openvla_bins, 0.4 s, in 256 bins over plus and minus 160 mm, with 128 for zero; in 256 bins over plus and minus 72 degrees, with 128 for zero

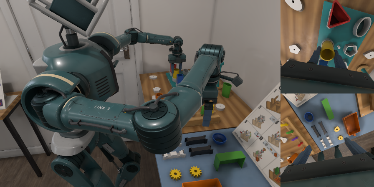R 222 64 639, 7 84 53, -13 54 -83, 110. L 253 -157 1272, 6 85 52, 99 -10 5, 41. Base. Camera 660, -7 -84 -53

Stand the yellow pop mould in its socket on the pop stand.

128 128 128 128 128 128 255 128 129 128 128 128 128 127 128 128 128
